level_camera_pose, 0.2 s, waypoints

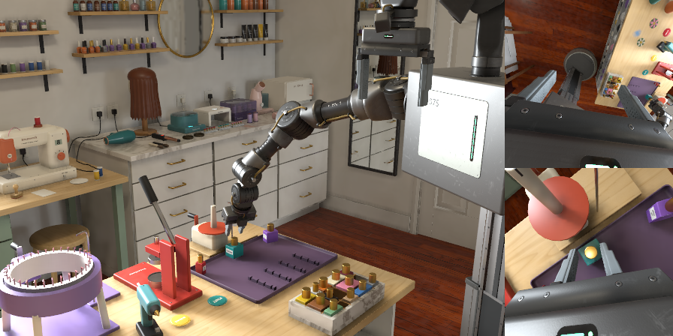R -71 778 1830, -20 87 45, 91 0 41, 40. L 252 157 989, 0 100 0, -74 0 68, 110. Base. Camera 881, 0 28 96, 100 1 0
R482695708480587545591500541040 L563539497500600500426500568110 B500500500

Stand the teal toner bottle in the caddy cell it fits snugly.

R482695708468587538577500563040
